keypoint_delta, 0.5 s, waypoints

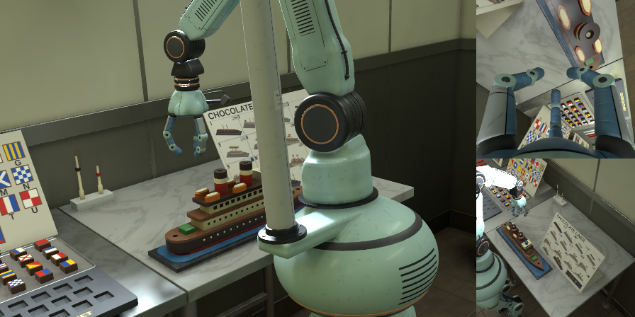R -139 383 1320, -3 100 2, -38 0 -93, 42, tips 0 -29 146, 25 14 146, -25 15 146. Base. Camera 1430, -2 30 95, 100 6 0

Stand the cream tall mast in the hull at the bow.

R357495593475495522459497519t500500500i500500500m500499500 B500500500
